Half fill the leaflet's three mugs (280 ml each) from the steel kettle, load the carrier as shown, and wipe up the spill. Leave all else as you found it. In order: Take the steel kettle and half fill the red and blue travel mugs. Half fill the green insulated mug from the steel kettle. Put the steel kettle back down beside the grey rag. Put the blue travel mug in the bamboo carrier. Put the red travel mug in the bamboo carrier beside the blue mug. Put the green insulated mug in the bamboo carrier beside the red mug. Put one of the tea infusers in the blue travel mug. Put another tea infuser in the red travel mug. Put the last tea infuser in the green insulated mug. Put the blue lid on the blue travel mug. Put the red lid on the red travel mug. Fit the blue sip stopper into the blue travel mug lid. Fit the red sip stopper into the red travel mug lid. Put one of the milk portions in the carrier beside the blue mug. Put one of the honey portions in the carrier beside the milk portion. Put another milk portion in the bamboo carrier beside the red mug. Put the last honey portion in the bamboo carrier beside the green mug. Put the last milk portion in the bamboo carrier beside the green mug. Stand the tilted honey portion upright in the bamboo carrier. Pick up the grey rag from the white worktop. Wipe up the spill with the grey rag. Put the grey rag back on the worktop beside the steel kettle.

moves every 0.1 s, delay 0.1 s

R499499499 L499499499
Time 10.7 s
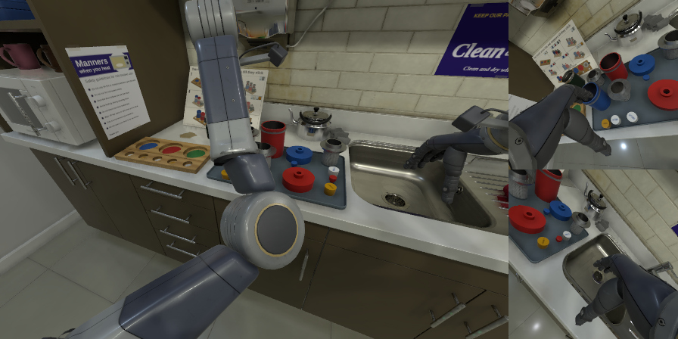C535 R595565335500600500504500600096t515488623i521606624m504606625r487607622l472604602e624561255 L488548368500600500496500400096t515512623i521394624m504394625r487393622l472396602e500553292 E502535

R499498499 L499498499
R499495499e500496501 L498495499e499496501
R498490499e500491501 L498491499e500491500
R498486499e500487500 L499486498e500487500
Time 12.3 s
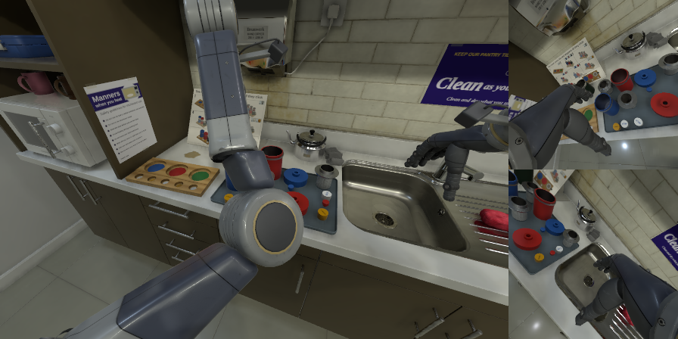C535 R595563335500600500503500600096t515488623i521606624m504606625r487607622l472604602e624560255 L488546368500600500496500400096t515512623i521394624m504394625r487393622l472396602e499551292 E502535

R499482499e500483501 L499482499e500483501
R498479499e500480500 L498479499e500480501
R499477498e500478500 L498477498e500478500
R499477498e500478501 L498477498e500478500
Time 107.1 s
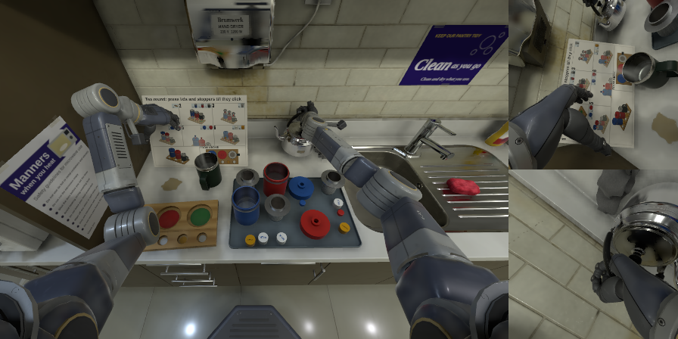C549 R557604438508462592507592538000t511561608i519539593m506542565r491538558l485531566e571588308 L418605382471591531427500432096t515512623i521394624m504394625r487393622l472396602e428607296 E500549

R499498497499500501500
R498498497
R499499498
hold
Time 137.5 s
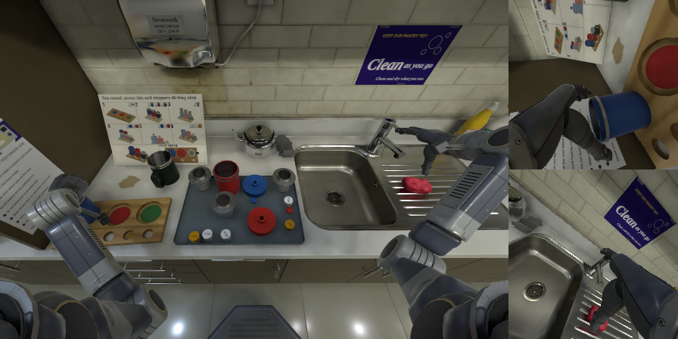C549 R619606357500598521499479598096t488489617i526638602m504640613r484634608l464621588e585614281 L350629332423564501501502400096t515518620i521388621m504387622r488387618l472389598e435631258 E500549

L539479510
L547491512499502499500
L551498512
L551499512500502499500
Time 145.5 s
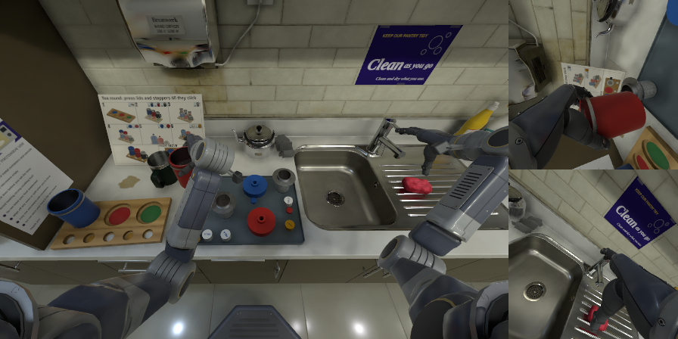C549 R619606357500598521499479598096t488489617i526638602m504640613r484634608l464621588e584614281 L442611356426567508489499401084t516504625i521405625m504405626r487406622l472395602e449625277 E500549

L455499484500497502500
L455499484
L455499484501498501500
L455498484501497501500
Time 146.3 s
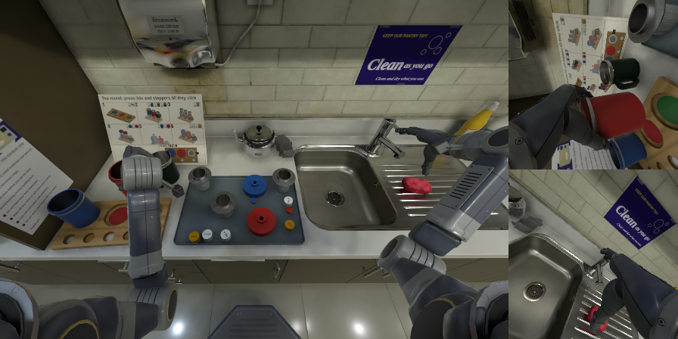C549 R619606357500598521499479598096t488489617i526638602m504640613r484634608l464621588e585614281 L402611343423564503496500400084t515504625i521405625m505405626r487405622l472395602e441631263 E500549

L456500484500497502500t497457500
L457504485
L460511486500498501500
L471524489500498501500
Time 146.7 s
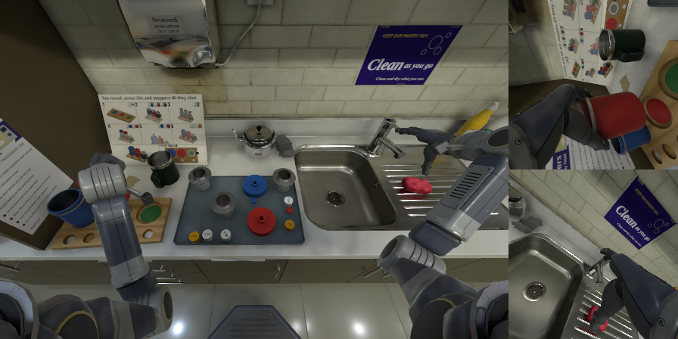C549 R619606357500598521499479598096t488489617i526638602m504640613r484634608l464621588e585614281 L381614336422563500500499400085t515505625i521406625m505405626r487405622l472395602e439632258 E500549

L483535493
L493534496
L499526497t498457500i499533498r503509500
L501514498
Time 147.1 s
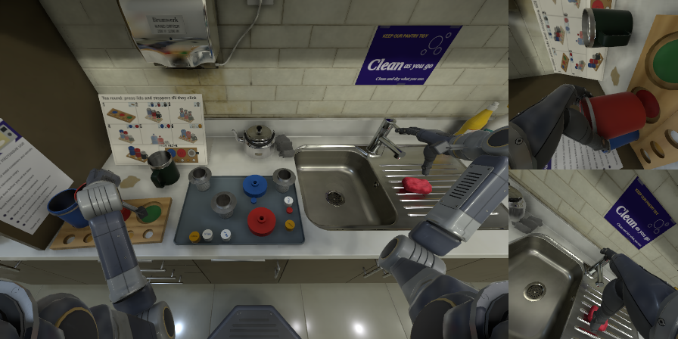C549 R619606357500598521499479598096t488489617i526638602m504640613r484634608l464621588e585614281 L376627334422563499501499400085t514505625i521406625m505405626r487405622l472395602e442633251 E500549

hold
hold
hold
Lt499458500i498533497
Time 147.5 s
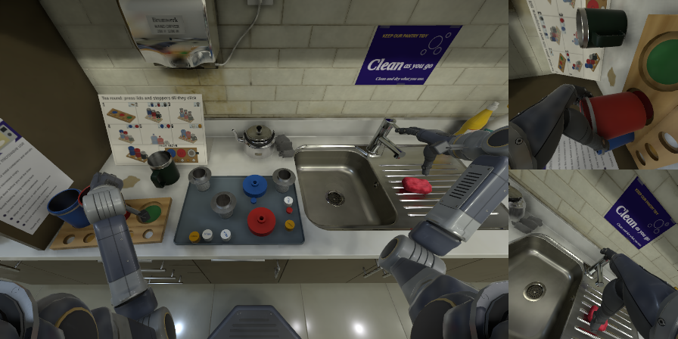C549 R619606357500598521499479598096t488489617i526638602m504640613r484634608l464621588e585614281 L376630334422562499501499400084t515505625i522406625m505405626r488406622l472395602e443634248 E500549

hold
L501497499
hold
L501498500
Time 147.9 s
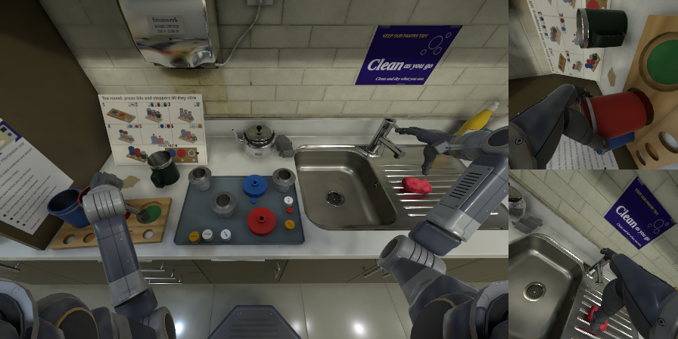C549 R619606357500598521499479598096t488489617i526638602m504640613r484634608l464621588e585614281 L376629334422562499501499400084t515505625i521406625m505405626r488406622l472395602e443634248 E500549

hold
L501498499
L501499498501500500500
L502502498501500499500
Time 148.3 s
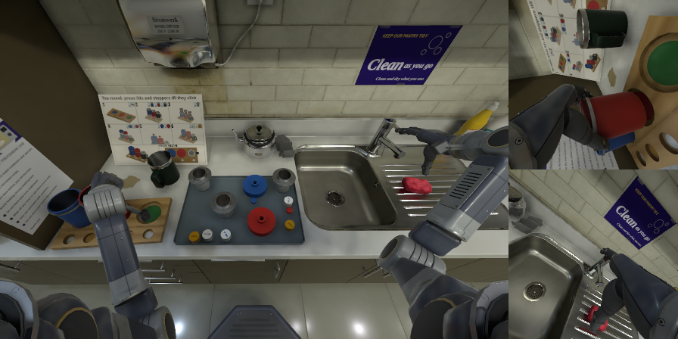C549 R619606357500598521499479598096t488489617i526638602m504640613r484634608l464621588e585614281 L376630334422562499501499400084t515505625i521406625m505405626r488406622l472395602e443634248 E500549

L502506498501500498500t500459500r503509500
L502509499
L501511499
L500509499501500500500
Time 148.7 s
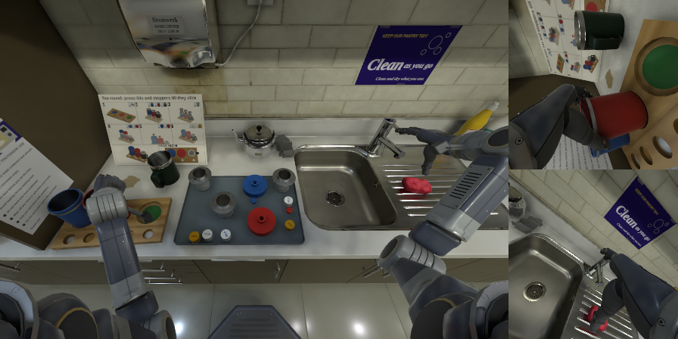C549 R619606357500598521499479598096t488489617i526638602m504640613r484634608l464621588e585614281 L377634334423564500501501400084t517505625i521406625m505406626r488406622l472395602e444634246 E500549

L500508499
hold
L501500498
L501500498t498459500i499533497r502510500
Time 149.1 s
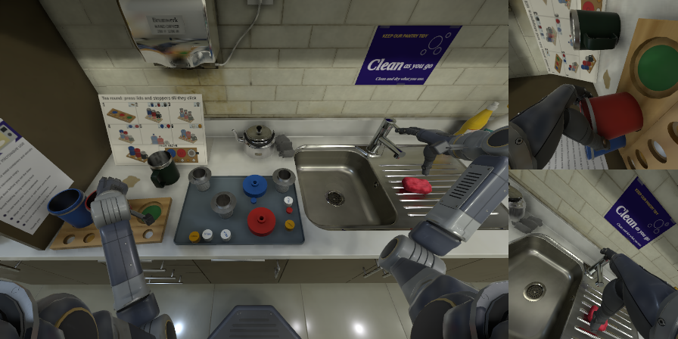C549 R619606357500598521499479598096t488489617i526638602m504640613r484634608l464621588e585614281 L377636334423564500501501400083t516505625i521407625m505406626r488407622l472395602e445634245 E500549

hold
L500501499t498469502i499525499m499515499r502507501
Lt500490502i499508501m500505500r501502500
Lt501501500i500499500m500499500r500499500l500499499
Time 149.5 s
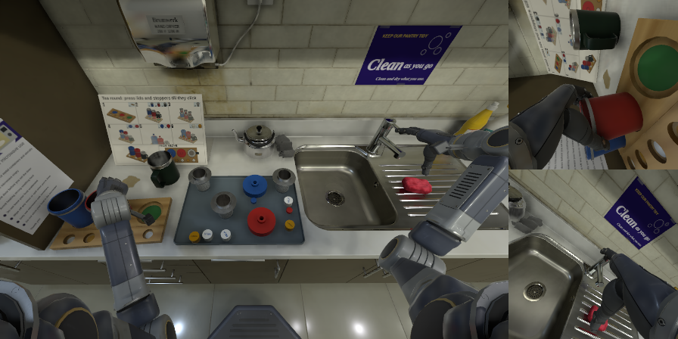C549 R619606357500598521499479598096t488489617i526638602m504640613r484634608l464621588e585614281 L377636334423564500501501400084t515505625i521406625m504406626r488406622l472395602e445634245 E500549

Lt501502499i500498500m500498500r500498500l500498498
Lt500504498i500497500m500497500r501497500l500496497
Lt500505497i500496500m500496500r501496500l500495497
Lt499512495i500484496m500483496r501486497l500493495
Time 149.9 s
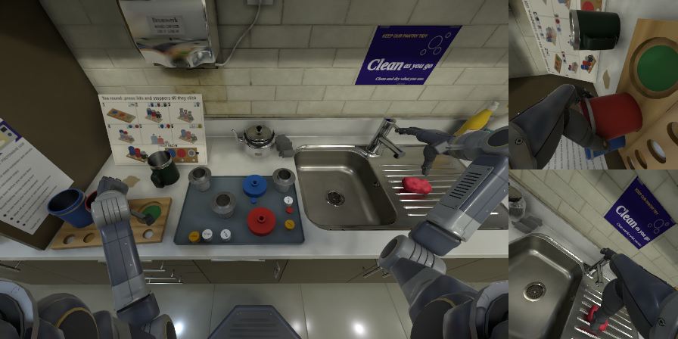C549 R619606357500598521499479598096t488489617i526638602m504640613r484634608l464621588e584614281 L377636334423564500501501400092t516509623i521402625m505402626r488403622l472391599e445634245 E500549

Lt498511495m500485496r501484496
Lt499507497r500486496l500499499
Lt500501500r500494499l500502502
Lr499499500l500503503
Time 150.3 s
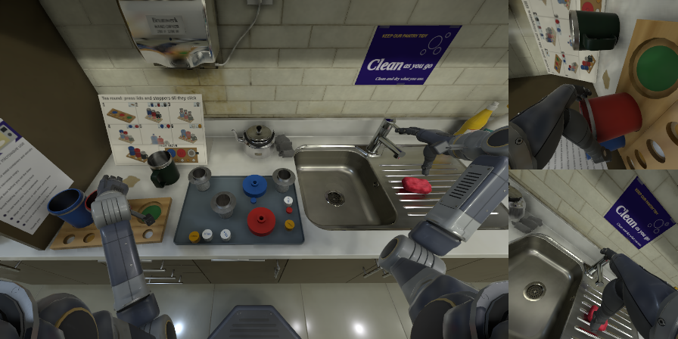C549 R619606357500598521499479598096t488489617i526638602m504640613r484634608l464621588e584614281 L377637334423564500501501400096t515519619i521388621m504387622r488386618l472388596e445634245 E500549

Lt500499501
hold
hold
L500497499
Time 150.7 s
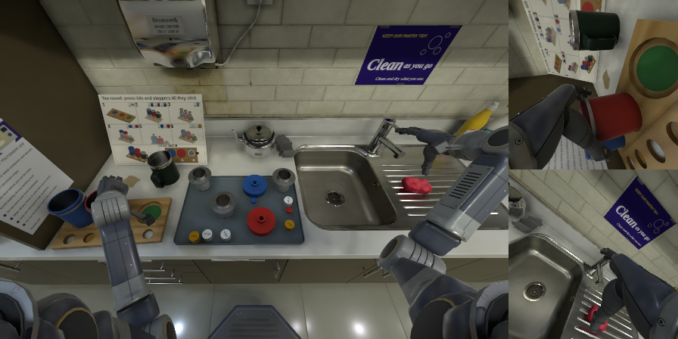C549 R619606357500598521499479598096t488489617i526638602m504640613r484634608l464621588e584614281 L377636334423564500501501400096t515518620i521388621m504387622r487387618l472390598e445634245 E500549

L500486499
L500474499
L502467502500504499500
L505468507499508499500
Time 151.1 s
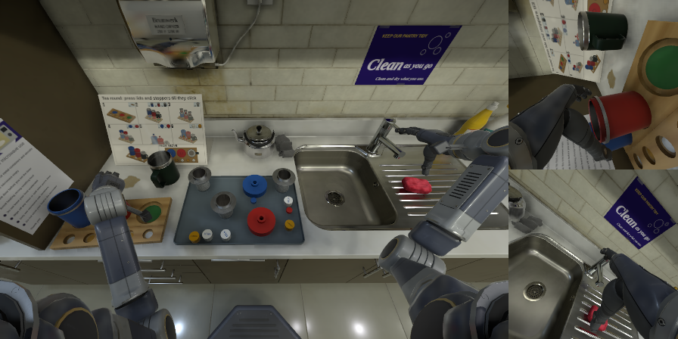C549 R619606357500598521499479598096t488489617i526638602m504640613r484634608l464621588e584614281 L377629334423564501500501400096t515518620i521388621m504387622r487387618l472390598e443634248 E500549

L507479511499512499500
L510492514499516499500
L511498516498518499500
L511499516498518499500
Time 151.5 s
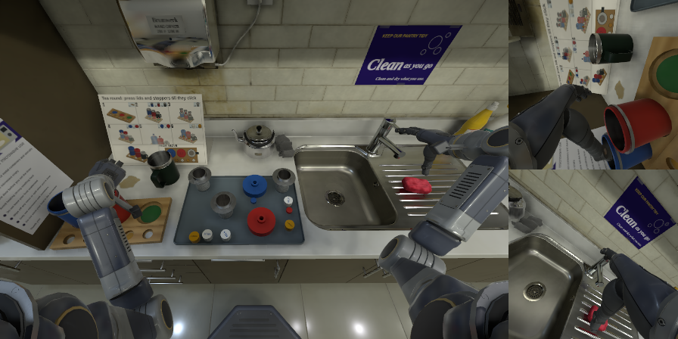C549 R619606357500598521499479598096t488489617i526638602m504640613r484634608l464621588e584614281 L382621342426565517476499403096t515518620i521388621m504387622r487387618l472390598e439632255 E500549

L511499516499518498500
L511499516499518498500
L511500516499518498500
L511500516499518498500
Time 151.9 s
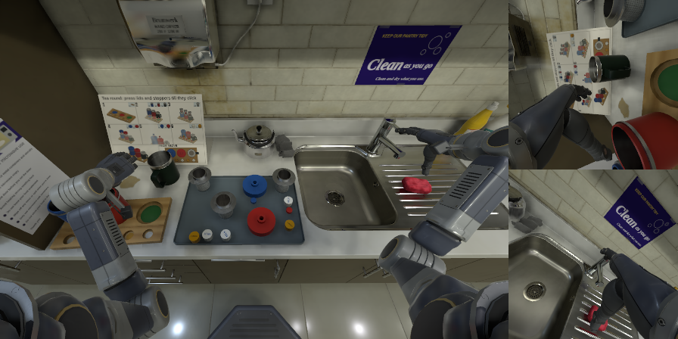C549 R619606357500598521499479598096t488489617i526638602m504640613r484634608l464621588e584614281 L387621349434567533454498411096t515518620i521388621m504387622r487387618l472390598e437632258 E500549

L510500516499518498500
L510499516499518499500
L510499516499517499500
L511499517499517498500
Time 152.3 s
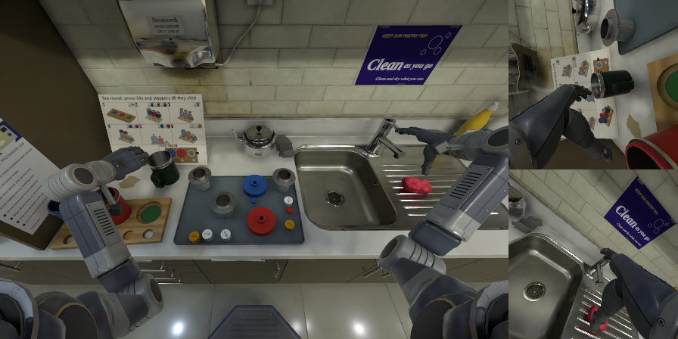C549 R619606357500598521499479598096t488489617i526638602m504640613r484634608l464621588e584614281 L393621358448570550429497430096t515518620i521388621m504387622r487387618l472390598e431629265 E500549

L511499517499518498500
L510499517499518498500
L509500517498518499500
L510500517498518499500
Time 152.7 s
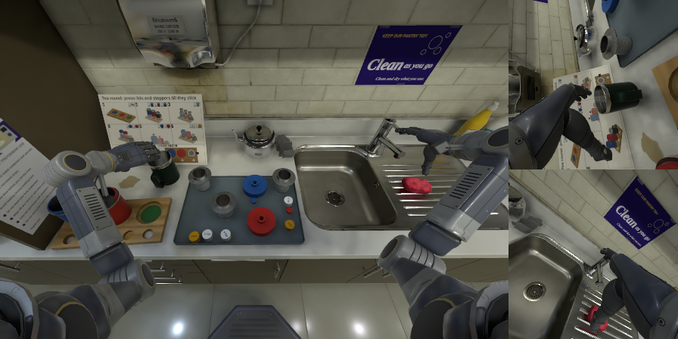C549 R619606357500598521499479598096t488489617i526638602m504640613r484634608l464621588e584614281 L397621366463572559414498448096t515518620i521388621m504387622r487387618l472390598e426625271 E500549

L510499517499518498500
L510499517499518498500
L510500517499518499500
L510502516499517499500
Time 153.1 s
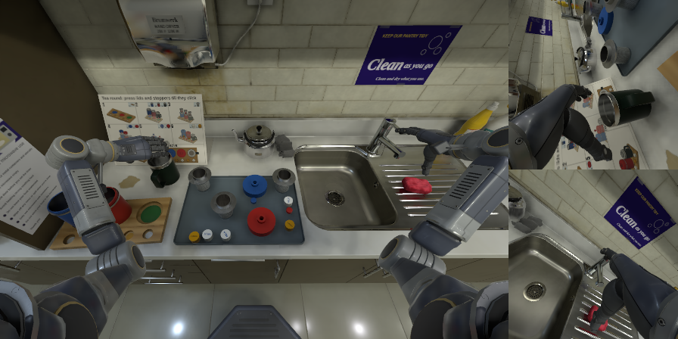C549 R619606357500598521499479598096t488489617i526638602m504640613r484634608l464621588e585614281 L403622375484574566403499477096t515518620i521388621m504387622r487387618l472390598e419617281 E500549

L508507512499512499500
L505512507500507499500
L502509502500503499500
hold
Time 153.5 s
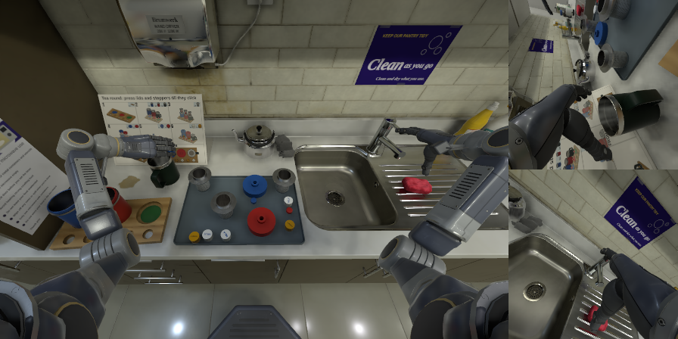C549 R619606357500598521499479598096t488489617i526638602m504640613r484634608l464621588e585614281 L406626379493575566401500490096t515518620i521388621m504387622r487387618l472390598e417613285 E500549

hold
L500495497502499500500t500496502i500504502m500504502r500504502l500504503
L501493495504497501500t500495501i500506502m500503500
L501499493505495501500t500482504i500513504m500506501l500503502
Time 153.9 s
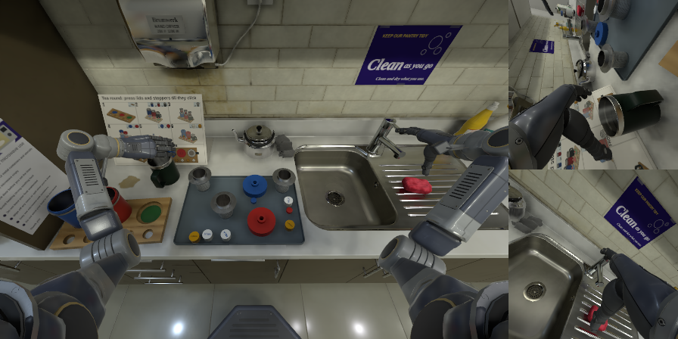C549 R619606357500598521499479598096t488489617i526638602m504640613r484634608l464621588e585614281 L406624379493573568401500489096t515517621i521389622m504389623r487389619l472392600e418614285 E500549

L502505493506493501500t500497501i500503501m500501500r500501501
L501505495505495500500t500488503i500507502m500504501
Lt500508499i500494498m500499501
hold
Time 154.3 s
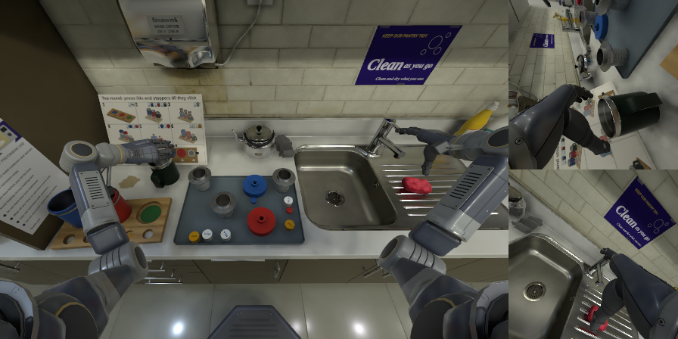C549 R619606357500598521499479598096t488489617i526638602m504640613r484634608l464621588e584614281 L406626377487568572402500482095t515505624i521398625m504393624r487391621l472395602e422619279 E500549

Li500494498
hold
hold
L500508501
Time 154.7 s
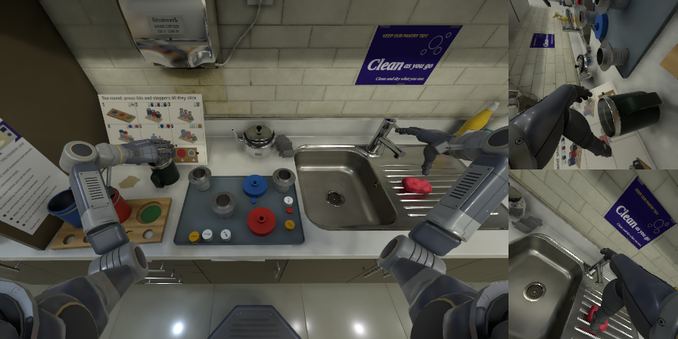C549 R619606357500598521499479598096t488489617i526638602m504640613r484634608l464621588e585614281 L406626377487568572402501482096t515514622i521392623m504391624r487391621l472395602e422619279 E500549

L500516504
L500520504
L500519502500500501500
L500518499
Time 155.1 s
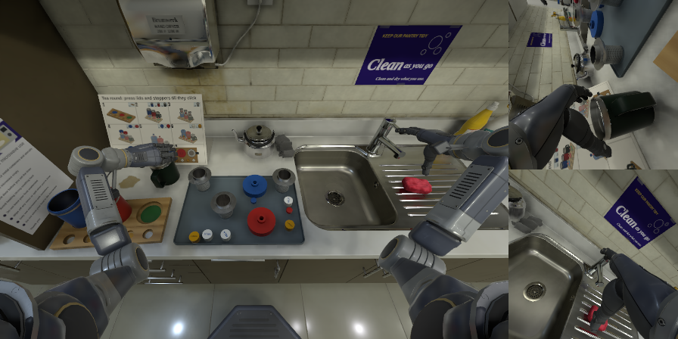C549 R619606357500598521499479598096t488489617i526638602m504640613r484634608l464621588e585614281 L406633378487568572402500482096t515514622i521392623m504391624r487391621l472395602e422620279 E500549

L500515499
L499509499
hold
hold
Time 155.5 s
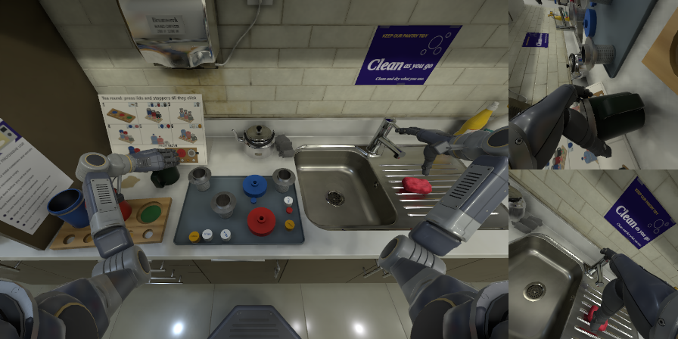C549 R619606357500598521499479598096t488489617i526638602m504640613r484634608l464621588e585614281 L406638379487568572402500482096t515514622i521392623m504391624r487391621l472395602e423621277 E500549

L500499498
hold
Lt500496502i500503502m500505501r500505501l500504502
Lt500495502i500504502
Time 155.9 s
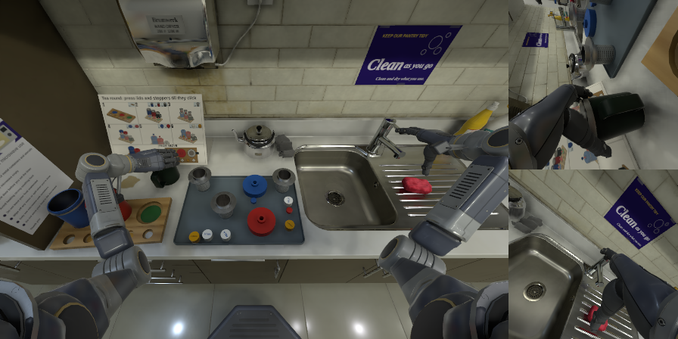C549 R619606357500598521499479598096t488489617i526638602m504640613r484634608l464621588e585614281 L406638378486568572402500482096t515514622i521392623m504392624r487392621l472396602e423621277 E500549

Ll500504502
Lt500497501i500504501m499506500r500506500l500505503
Lt500498501i500503501l500506503
Lt500494500i500506500m500506500r500505500
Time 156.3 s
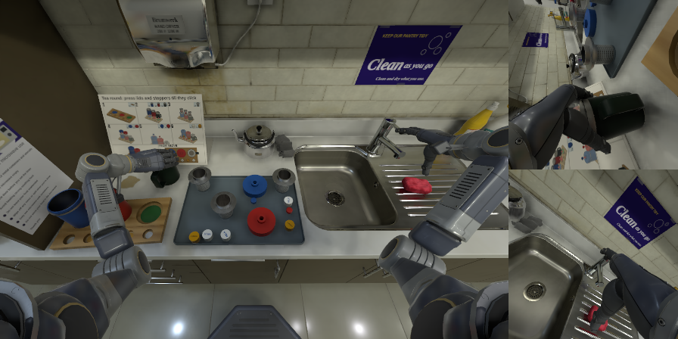C549 R619606357500598521499479598096t488489617i526638602m504640613r484634608l464621588e585614281 L406638378486568572402500482096t515509624i521398625m504398625r487398621l473404606e423621277 E500549

Li500506500m500506500r500506500
Lt500499501m500506501r500506500l500503501
Lt500492502i500503501m500503500l500497499
Lt500476503i500513503m500507500r500505501
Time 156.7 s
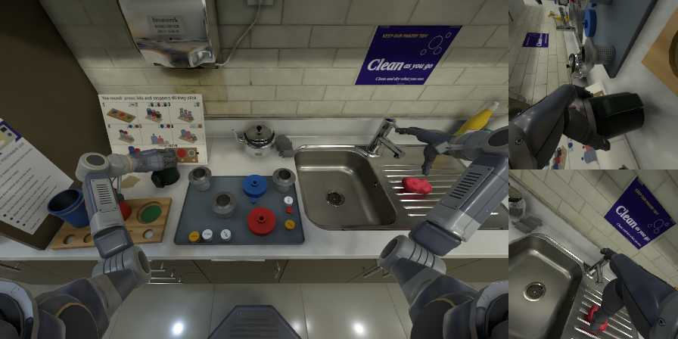C549 R619606357500598521499479598096t488489617i526638602m504640613r484634608l464621588e585614281 L407638378487568572402500482088t516507625i521403625m504404625r487404621l473409608e423621277 E500549

Lt501455501i499522503m500511500r500506501
Lt501451498i499525502m500514500r500508501
Lt501453496i499527500m501516499r501508500l500501500
Lt501455496
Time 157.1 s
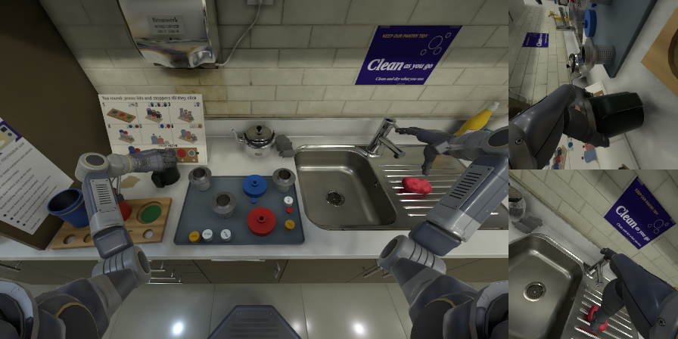C549 R619606357500598521499479598096t488489617i526638602m504640613r484634608l464621588e585614281 L406638378487568572402500482083t516501626i521403626m503403625r487404622l473405607e423621277 E500549

Lm501517499
Lt500455496
hold
L500498499
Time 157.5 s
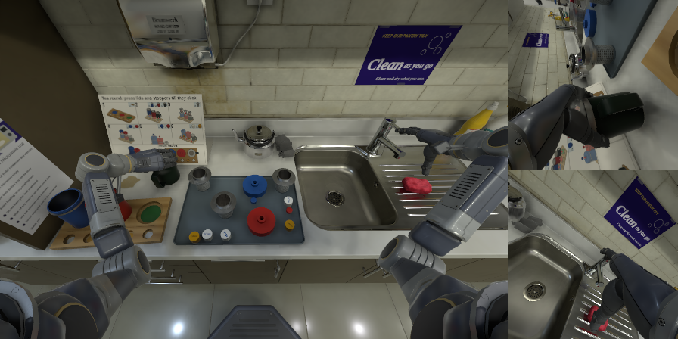C549 R619606357500598521499479598096t488489617i526638602m504640613r484634608l464621588e585614281 L406638378487568572402500482082t516501626i521404626m504404625r487405621l473406607e423621277 E500549

L500492498500499500500
L500485496500496500500
L500481492501491500500
L501482487501486500500t497455496m501515499r501508501
